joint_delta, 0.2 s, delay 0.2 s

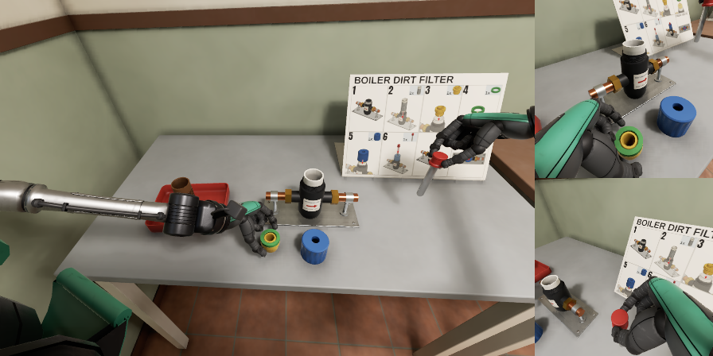R joints 73 18 -34 45 86 -84 -14, 626 -98 193, -39 46 -80, 77 64 -1, 10, tips 15 29 124, 15 64 125, 7 45 62, -10 43 56, -22 42 51. L joints 100 88 -131 135 22 -27 100, 380 195 36, 5 -51 -86, -99 -10 0, 40, tips 15 -9 125, 16 -84 126, 6 -44 74, -10 -40 66, -21 -39 59. Torso joints 282. Base. Head 27 38. Camera 115 40 503, 65 36 -67, 46 -89 -4

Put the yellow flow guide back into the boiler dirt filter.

R500500500500500500500490t501512497i502488497m500500500r500499500l501500500 L494491499498478498523498t500498500i500504500m500500499r500500500l500501500 B500500500
